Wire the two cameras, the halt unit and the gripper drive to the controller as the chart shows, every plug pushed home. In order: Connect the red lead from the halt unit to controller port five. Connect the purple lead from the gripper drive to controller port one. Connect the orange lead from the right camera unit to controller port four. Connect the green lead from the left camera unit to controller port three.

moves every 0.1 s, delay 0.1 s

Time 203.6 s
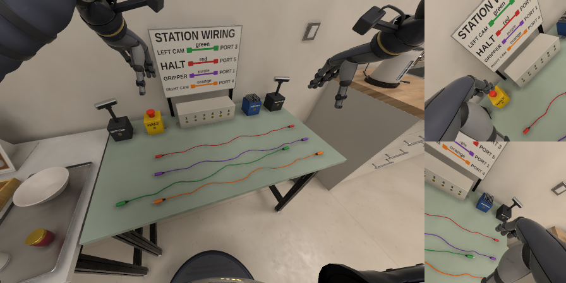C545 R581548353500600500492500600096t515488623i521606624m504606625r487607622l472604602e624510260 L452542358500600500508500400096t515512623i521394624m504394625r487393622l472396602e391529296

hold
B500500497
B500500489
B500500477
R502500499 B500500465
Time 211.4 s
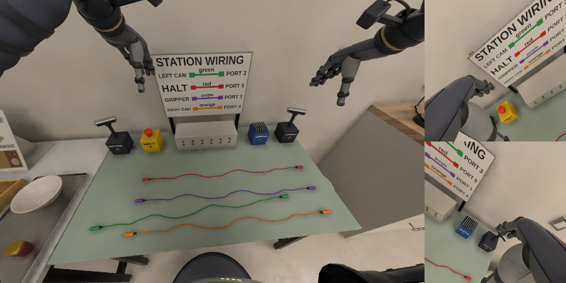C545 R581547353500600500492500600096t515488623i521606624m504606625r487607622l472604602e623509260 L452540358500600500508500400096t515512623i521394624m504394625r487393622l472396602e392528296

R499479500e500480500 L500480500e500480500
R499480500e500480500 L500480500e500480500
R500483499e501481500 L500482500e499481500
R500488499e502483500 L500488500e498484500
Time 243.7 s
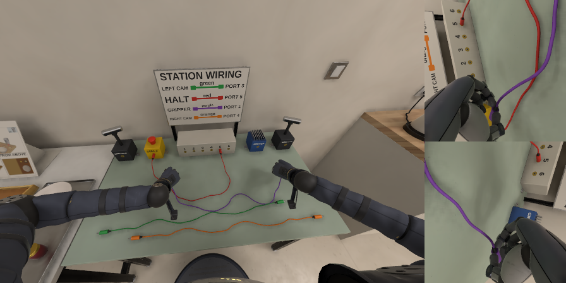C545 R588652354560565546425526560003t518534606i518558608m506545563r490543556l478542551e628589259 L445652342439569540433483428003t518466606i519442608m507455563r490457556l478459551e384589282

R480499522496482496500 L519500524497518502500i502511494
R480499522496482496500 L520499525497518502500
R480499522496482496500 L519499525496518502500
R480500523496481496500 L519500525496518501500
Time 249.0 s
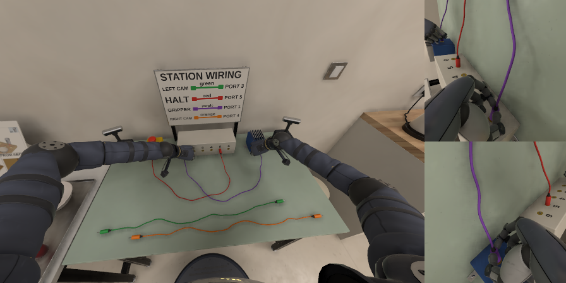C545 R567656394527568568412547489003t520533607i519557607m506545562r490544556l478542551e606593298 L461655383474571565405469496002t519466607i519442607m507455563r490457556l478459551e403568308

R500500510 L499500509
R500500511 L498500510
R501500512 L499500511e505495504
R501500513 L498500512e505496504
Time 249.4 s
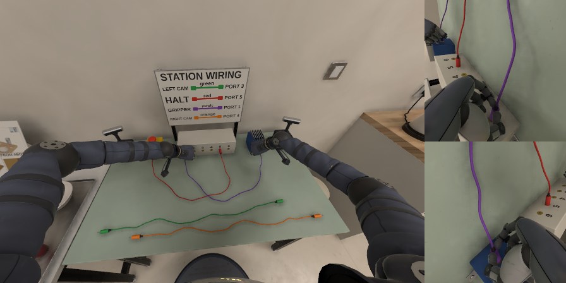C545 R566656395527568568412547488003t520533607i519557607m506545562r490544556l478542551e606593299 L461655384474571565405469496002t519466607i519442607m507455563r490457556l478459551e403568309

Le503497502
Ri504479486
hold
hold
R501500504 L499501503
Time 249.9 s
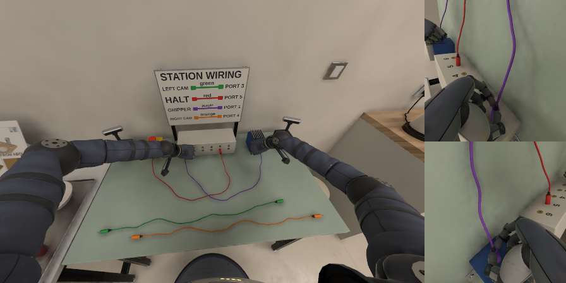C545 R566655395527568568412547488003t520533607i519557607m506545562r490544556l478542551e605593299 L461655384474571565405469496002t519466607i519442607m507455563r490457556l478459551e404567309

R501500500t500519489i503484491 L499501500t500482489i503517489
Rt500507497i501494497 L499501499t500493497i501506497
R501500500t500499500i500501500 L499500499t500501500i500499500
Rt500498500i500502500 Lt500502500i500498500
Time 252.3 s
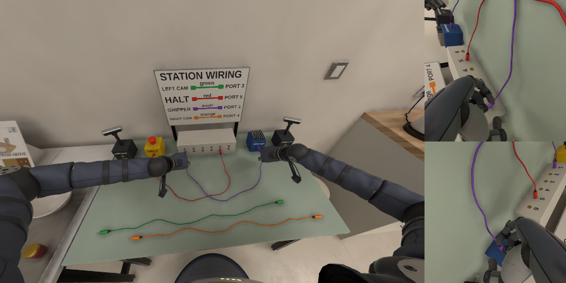C545 R576646371542566563410540519014t517526607i518567607m506543574r490540566l478539559e624586277 L454646359458569558410474465014t517474606i517432608m507456574r490459566l479461560e386575292

R517501465505519505500 L485501462504481498500
R517501465504519504500 L485501462503481498500
R517501465504519504500i500501501 L485501462503481498500e496513486
R517501465504519505500 L486501462503481498500e497512488
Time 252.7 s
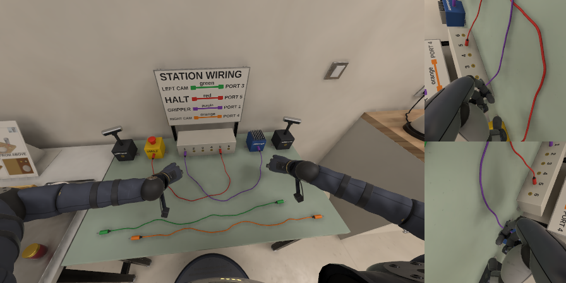C545 R584647356553565554416531545014t517526607i518567607m506543574r490540566l478539559e630582265 L447646342446569548422480440014t517474606i517432608m507456574r490459566l479461560e381583283

R517501465504519505500 L485502462503480498500
R518501466505519504500 L485502463503480498500
R518501466505519504500 L485501463503481498500
R517501466504519505500 L485501463503481498500
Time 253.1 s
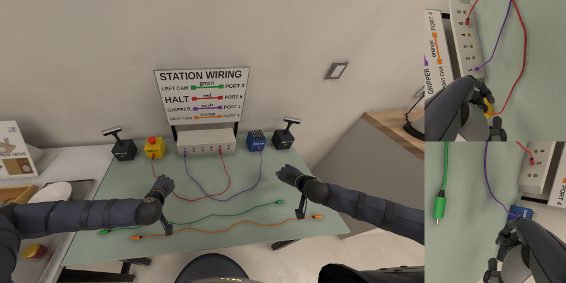C545 R592647340562566543430522568014t517526607i518568608m506543574r490540566l478539559e634575256 L440646326437569535442487420014t517474606i517432608m507456574r490459566l479461560e380588277

R517501465504519505500t499499500i499500500 L484501462503481498500t500501500i500499500e500512487
R518501465504519504500 L484502462502481498500
R518501466504519504500 L484502463502481498500
R518502466504519505500 L485503463503481499500
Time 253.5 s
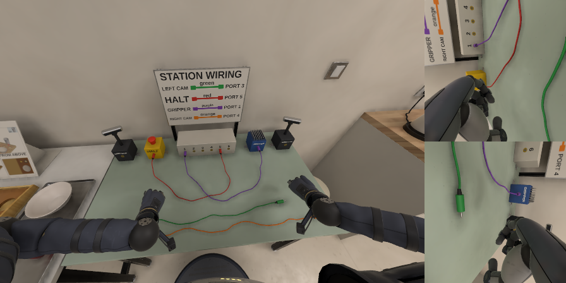C545 R599647325567568529450513585015t517526607i517568608m506543574r490540566l478539559e636566254 L433647309432571519466493406015t517474606i517432608m507456574r490459566l479461560e379594270

R517504467504518505500 L486504465503481499500e501518478
R515509472504516504500 L488509470502483498500e503524463
R512513477504515503500 L490514476502485498500e504527452
R510516481503513503500 L490516479502487499500e506522456
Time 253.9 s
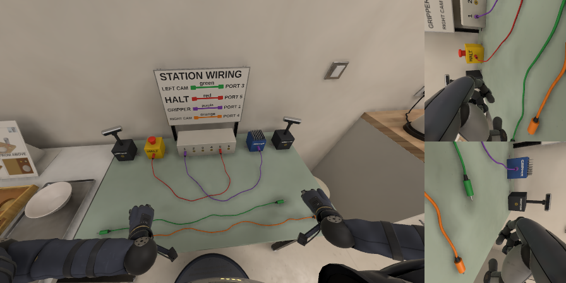C545 R606649311568572517472504596015t517525607i517568608m506543574r490540566l478539559e637560254 L428649294431573504492497400016t517474606i517431608m507456574r490459566l479461560e379601259

R508516485502511502500 L492516484502489500500e506514471
R505514491501508501500 L495514490501492500500e505508485
R502508496500504501500 L499508496e503505494
R501503499 Le501502499
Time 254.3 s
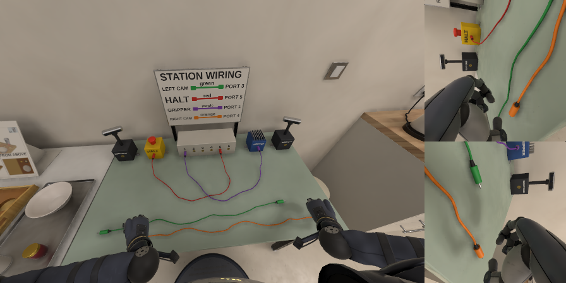C545 R610656305567574508488500599015t517525607i517568608m506543574r490540566l478539559e636567251 L424656287432574494508500400016t517474606i517431608m507456574r490459566l479461560e381608246

R500500499500500500500 L500500500
hold
hold
R502509502 L502509499500499500500e504506494
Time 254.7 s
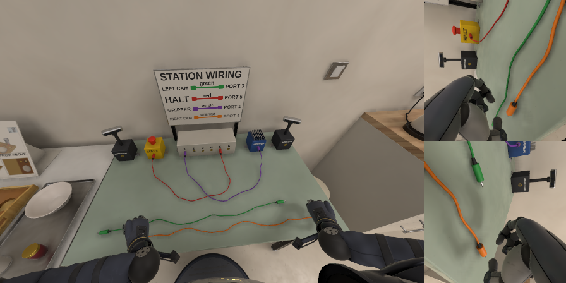C545 R610656304567574508489499599015t517525607i517568608m506543574r490540566l478539559e636567251 L424656287433574494509500400016t517474606i517431608m507456574r490459566l479461560e382608245

R503517503t500501500 L503517498i500501500e507510488
R503517501500501500500e497515498 L502518497500499500500t500499500
R501513500i500499499 L501514499t500500501
R500511501i500499500 L500512500t500497500i500503499m500500499r500500499l500500499
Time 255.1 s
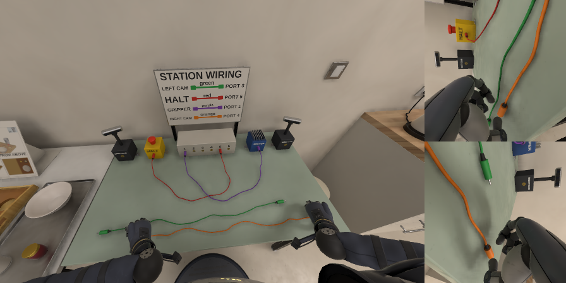C545 R611662304567574507490500599015t517526607i517568608m506543574r490540566l478539559e635571250 L425661286433573493510500401015t517474606i517432608m507456574r490459566l479461560e384611242

R500510500i500499500 L500510500t500501500i500501500m499500500
R500505500 L500506500t500499500
Rt501500500 Lm500500501
Ll500500501
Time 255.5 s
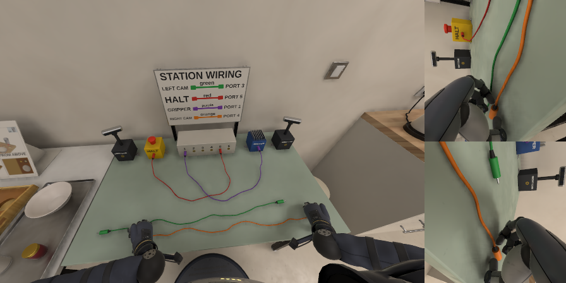C545 R611665305567574507490499600014t516526607i517567608m506543574r490540566l478539559e635575249 L425665286433574493510500401013t517473606i517434607m506456574r490459566l479461559e385612242

R500501500t501504500i500496500 L500502500t501497500i501504500
Rt501505500i501495500 Lt501495500
Ri501495500 Li501505500
Ri501495500
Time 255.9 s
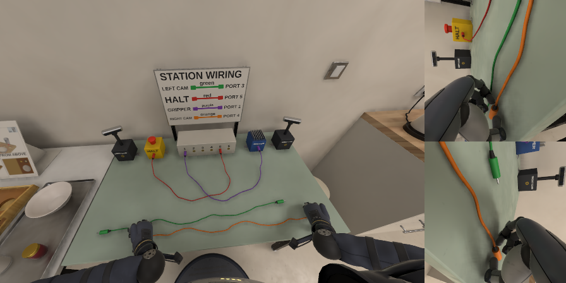C545 R611665305567574507490499600010t517529607i517565608m506543574r490540566l478539559e635575249 L425665286433574493510500401010t517471606i518435607m506457574r490459566l479461560e385612242

Ri501495500 Li500504501
Rt500502500i500495500 Lt500499501i500504501
R500502499t500503500i500495500 Lt500498501i500504501
Ri500495500 Lt501497500i501505500
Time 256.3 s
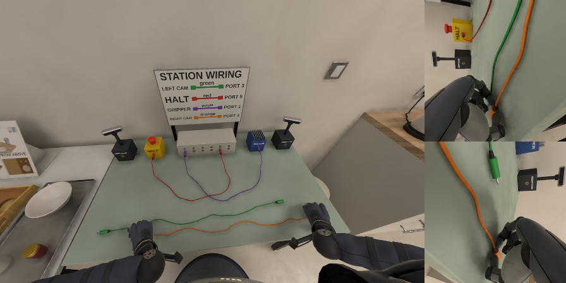C545 R611665305567574507490499600004t517532606i518560608m506543574r490540566l478539559e635575249 L425665286433574493510500401005t517468606i518438608m506457574r490459566l479461560e385612242

Rt501501499i500498499 Lt501497500i501505500
Rt501505497i501495497m500500498r500500498l500500498 Lt501501500i500501500
Rt502509495i502491495m500500497r500500497l501500497 Lt501497498i501504498m500500499r500500499l500499499
Ri502491495m500500497r500500497 Lt501493496i501507496m500500497r500500497l501500497
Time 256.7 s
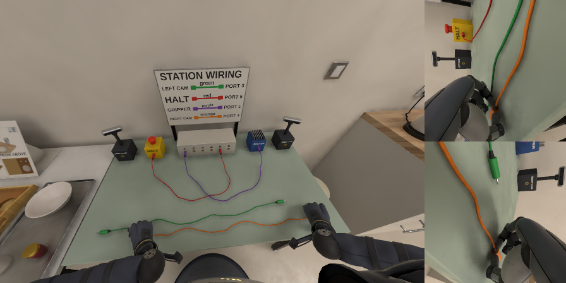C545 R611665305567574507490499600003t517533606i518558607m506543574r490540565l478539559e635575249 L425665286433574493510500401003t517466607i518440608m506457574r490459566l479461560e385612242

Rt502510495i502489495m500500497r500500497l501501497 Lt502490495i502510495l501500497
Rm500500497r500500497 Lm500500497r500500497l501500497
Rm500500497r500500497l500500498 Lm500500497r500500497l501500497
Rt501510495m500500497r500500497l500500498 Lm500500497
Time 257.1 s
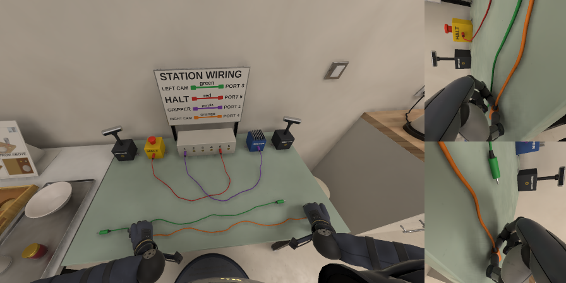C545 R611665305567574507490499600002t517534606i518558607m507543570r490540561l479540555e635575249 L425665286433574493510500401002t517466606i518441607m506456571r490460563l479461557e385612242

Lm500500497r500500497l500500498
Rm500500497r500501498l500501498
Lm500500497r499499497l500500498
R500501499 L500501499
R500498499m500501498r499501499l500501499 L500498499m500500497l500499498
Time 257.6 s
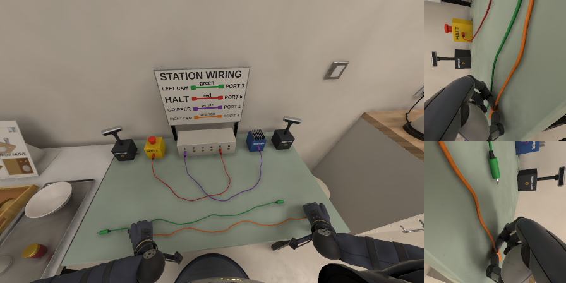C545 R611665305567574507490499600002t517534606i518558608m507543565r491541558l479541552e635575249 L425665286433574493510500401002t517465606i518441607m507456566r490459558l479461553e385612242

R500494499499499500500 L500493499500501500500
R501484499499495499500t501508496i502491495r500501499l500501499 L500483499500505500500t501492496i502509496m500499498r500499499l500499499
R500476500498491497500t501505498i501494497m500501499r500501499 L500475500501510499500t500496498i501506498m500499498r500499499l500499499
R500474504497488496500t501504498i501495497 L505473504501514499500t500497498i500504498r500499499
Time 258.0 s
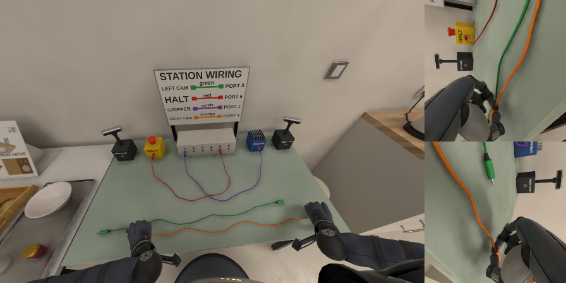C545 R611660305567573509485501599003t517534606i519558608m507544563r490542557l478542551e635570250 L425660286433574496505500400002t518466606i519441608m507456564r490458557l478460552e383610241

R500477509496485496500r500501499 L511476510501517499500r500499499l500499499
R500485518496484496500t500504498 L521485522501518499500t500496498r500499499
R500492526496484496500 L529494531501517499500l500499500
R501497531496484496500i501494497 L534498537501517499500e512508526
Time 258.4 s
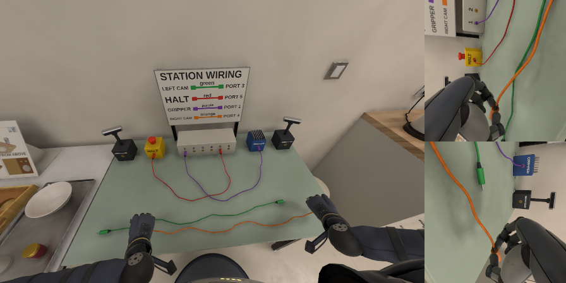C545 R611652311568570520465507593003t518533606i518558608m507545563r490543556l478542551e637557255 L432652293435575514481502402003t518466606i518441608m507455562r490457556l478458551e380606244

R501499534496483496500t500506497 L535499538501517499500t500495498i501505498
R501500535496483496500t500507497i501492496 L535500537501516498500t500494497i501506497
R500500535497483496500t501508496i502491495 L534500537501516498500t501493496i502507496
R500499534497484496500t501509495i502490494 L534500537501517498500t501491496i502508495
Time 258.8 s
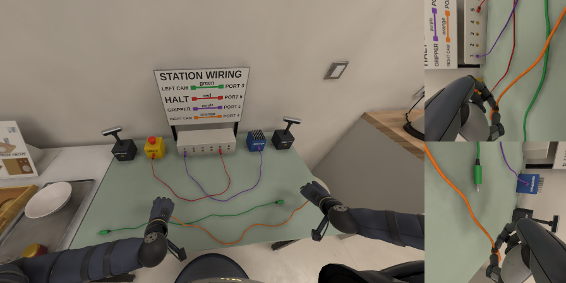C545 R611652325567567533444516581003t518533606i518558608m507545563r490543556l478542551e637556255 L447652309441575530458503409003t517466606i518441608m507455562r490457556l478458551e385610254

R501500534496484496500t500510495i502489494 L534500537501517498500i502509495e511499527
R501500535496483496500 L534500538501517498500t501490496i501510495e511497528
R501500535496483496500 L534500538501517498500t501489495e512496527
R501500535496483496500 L534500537501516498500i501511494e512496526
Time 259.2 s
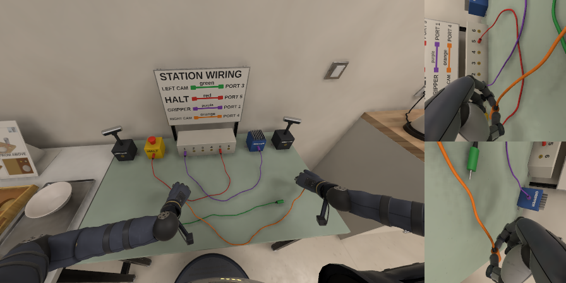C545 R611652340561565544428524564003t517533607i518558608m507545563r490543556l478542551e636561255 L462652326452576544437505422003t517466606i519441608m507455562r490457556l478458551e391610266

R501499535496483496500 L534500537501516498500
R500499535496483496500 L534500538500517498500
R500500535496483496500 L533500538500517498500
R501500535496483496500 L533501538501517498500
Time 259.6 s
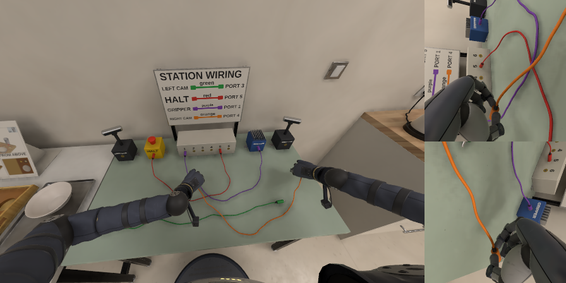C545 R611652356553565554416532544003t517533607i518558608m507545563r490543556l478542551e635569258 L477651342465576555421507440003t517466606i518441608m507455562r490457556l478458551e397608277

R502499535496483496500 L533501538501517498500
R501499535496483496500 L533500538501517498500e518485529
R500500535496483496500 L532501538501517498500e519482530
R500502535496483496500t501509495i502491494 L527503539501517498500e518479529
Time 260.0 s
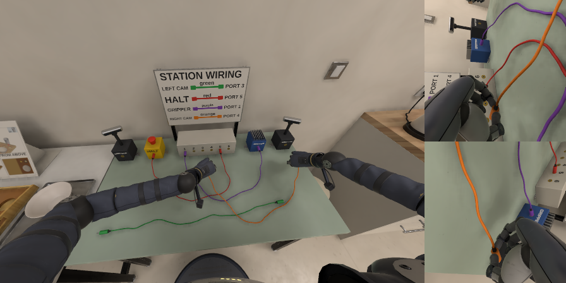C545 R611652371543566562410539521003t517533607i518558608m507545563r490543556l478542551e631575268 L492652359481575563408509461003t517466606i518441608m507455562r490457556l478458551e404604289

R499504534497484496500t501507496i502492495 L521505538500517498500
R498505530497485496500t500504498i501495497 L510506534500516498500
R498506525497487496500 L501507529500514498500
R499505519498490497500 L497506521500511498500
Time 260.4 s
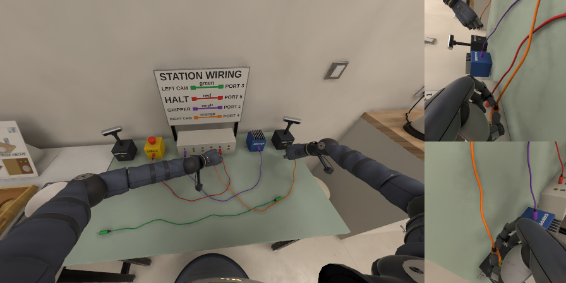C545 R611654385532567567411545498003t517533606i519558608m507545563r490543556l478542551e623583280 L500654374497575566402511484003t517466606i518441608m507455562r490457556l478458551e412594301

R499503513499494498500 L496504515501507499500
R499501506500497499500 L498502507t501491496i502509495
L499500502500501500500t500494498i501506497
Lt500496498i501505497
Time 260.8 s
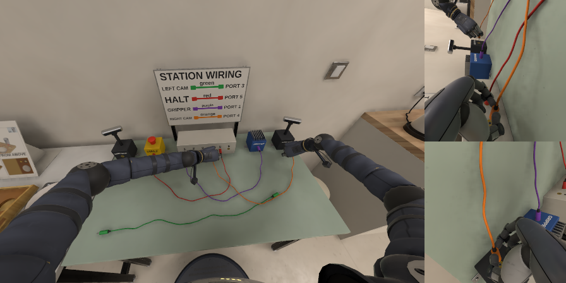C545 R610655390528567569412547490003t517533606i518558608m507545563r490543556l478542551e618586287 L499655379504574567401512492003t517466606i518441608m507455562r490457556l478458551e414588305

hold
R500500501
R500500503499499500500 L499500502499502500500t500495498
R500500504 L498499504499503500500
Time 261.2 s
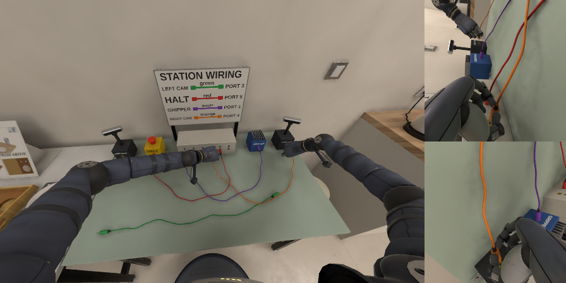C545 R610655390528567569412547490003t517533606i518558608m507545563r490543556l478542551e618586287 L499655379504575566401512493003t517466606i518442608m507455562r490457556l478458551e414587306

R499500505500499500500 L498498505i501506497
R499500504 L498500504i501505497
R499499504 L499500504
R500499504 L500500503
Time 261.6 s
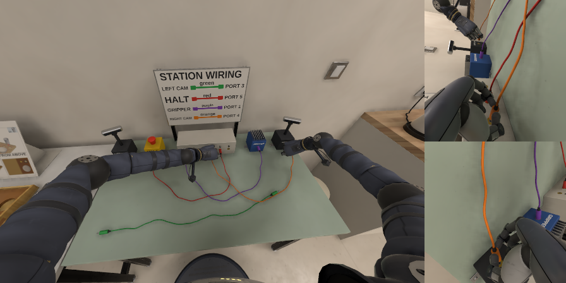C545 R610655392527567569412547489003t517533606i518558608m507545563r490543556l478542551e616587289 L498655382506575566401512495003t517466606i518442608m507455562r490457556l478458551e415583308

R500501504 L501500503
R499501503 L501500504
R499501503 L500500505
R500500504 L499500504
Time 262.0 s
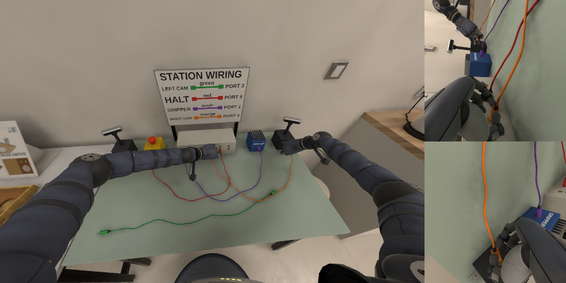C545 R610655394527567569412547489003t517533606i518558608m507545563r490543556l478542551e615587291 L499655383506575566401512495003t517466606i518442608m507455562r490457556l478458551e417582309

R499500505 L499499504
R499499505 L499500504
Ri501494497 L499500504i501506497
R499499503t500505498i502493496 Lt500494497i501507497
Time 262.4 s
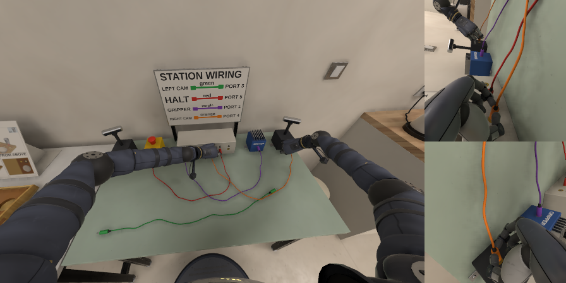C545 R610655395527567569412547489003t517533606i518558608m507545563r490543556l478542551e613587293 L499655385506575566401512495003t517466606i518441607m507455562r490457556l478458551e418581310

Rt500506497i502492495 Lt500492496i501508496
Rt500508497i502491495 Li502509496
Rt500511495i501488493 L499501502501500500500t501488494i503512494m500500501r500500501
R499501503t502518490i503482488m500500501r499500501 L500501502504500500500t502481489i504518488l501501501
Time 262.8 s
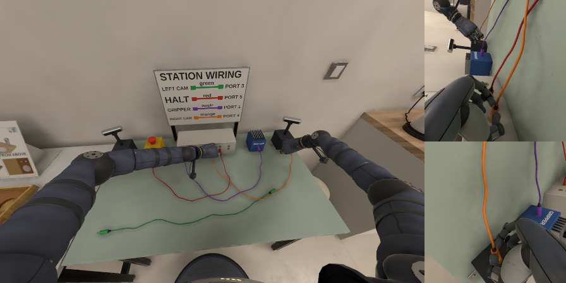C545 R609655396527567569412547489003t518534606i519558607m507545563r490543556l478542551e613587293 L499655385506575566401512495003t517466606i519442608m507455562r490457556l478458551e418581310

R498501505t502522486i505479485 L500502503506499500500t502477486i502520485
R498501506t502523486i505478485 L500501504505499500500i501520485
R500501506r500501499 L499500507t503476485i503521485r500500499l500499500
R500501506m500500499 L498499508l500499499
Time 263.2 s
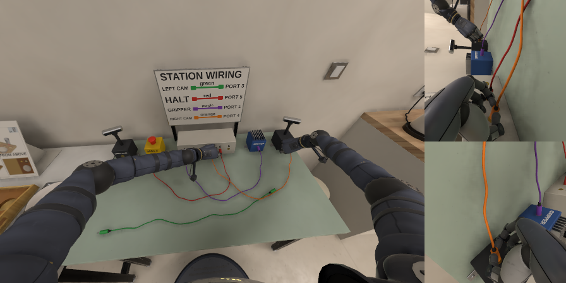C545 R609656397527567569412547489003t518533607i519558608m507545563r489543557l478542551e612588294 L499655386505571571401512495002t517466607i519442608m507455563r490457557l478459552e417587307

R499500507 L498500507m500500499
R498500509 L497501508
R498501509 L497501508
R498501509
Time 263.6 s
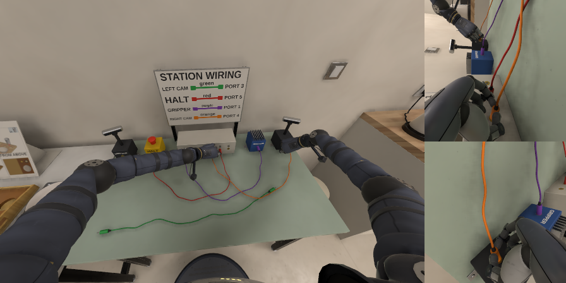C545 R609656398527568569412547489003t518533607i519558607m507545563r490543556l478542551e611588296 L499655387506570571401512496003t518466607i519442608m507455562r490457556l478458551e418587308

hold
R498500508 L497501507
hold
hold
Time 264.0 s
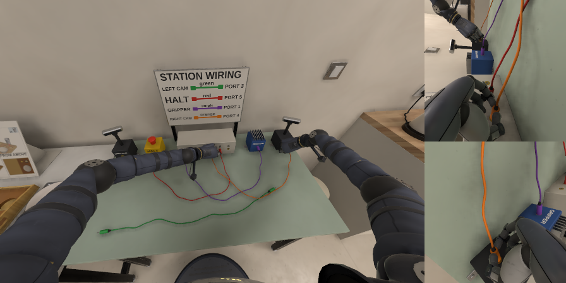C545 R609656398527568569412547489003t519533607i519557607m507545563r490543556l478542551e610588297 L499655387506570571401512496003t518466607i519442608m507455562r490457556l478458551e418587309

L497501508
R498500509
R498500510 L497500510
R497500511 L496500511
R498500510 L496500511
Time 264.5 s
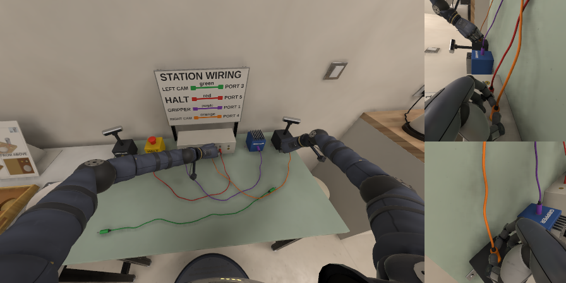C545 R609656399527567569412547489003t519533607i519557607m507545563r490543556l478542551e610588297 L499655387506570571401512496002t518466607i519442608m507455562r490457556l478458551e418587309

L496501512
hold
hold
R498500510t502524484
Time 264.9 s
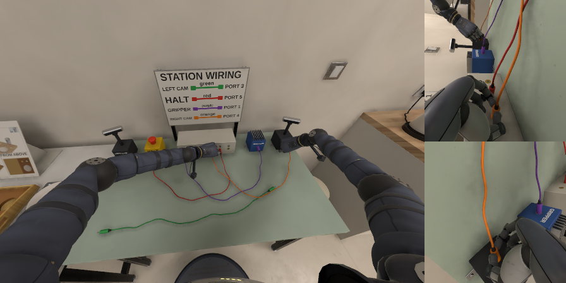C545 R609656399527568568412547488003t519533607i519557607m507545563r490543556l478542551e609588298 L499655389506570571401512496002t519466607i519442608m507455562r490457556l478458551e419586310

hold
L496502507
R498501508
R498501504 L496502503
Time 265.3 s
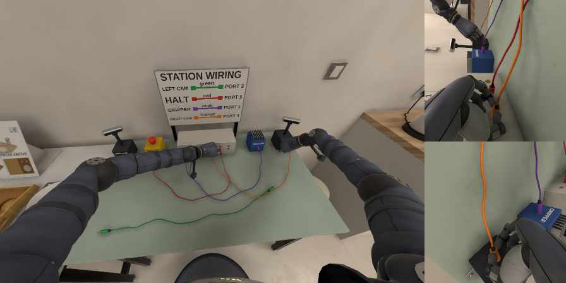C545 R609655399527568569412547488003t520533607i519557607m507545563r490543556l478542551e609588298 L499655389506570571401512496002t520466607i519442608m507455562r490457556l478458551e419586310

R499501501t500518490i503483490 L497502500t500481489i503517489
R499501500t500507497i501494497 L497502499t500493497i501506497
Rt500499500i500501500 Lt500501500i500500499
R499501500t500498500i500502500 L498501500t501503500i500498500
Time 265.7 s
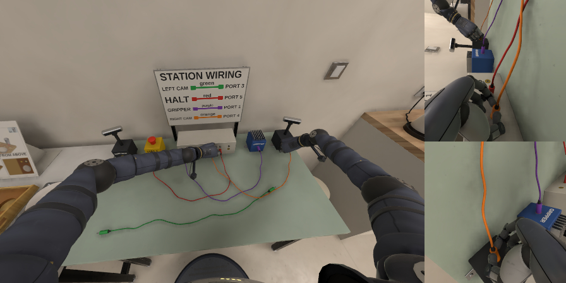C545 R609655398527567569412547489003t520533607i519557608m507545563r490543556l478542551e611588295 L498655387506570571401512495002t519465607i519441608m507455562r490457556l478458551e418587308

Rt500496500i500504500 Lt501505500i500498499
Rt500496500i500505500 Lt501505500i500497500
Rt498493500i499508500m500499505r500498503l501498502 Lt499505500i499494499m500501505r500500503l500502504
Rt497494500m500498507r500499503l500499503 Lt498503500i498494500m500501506r500501504l500501503
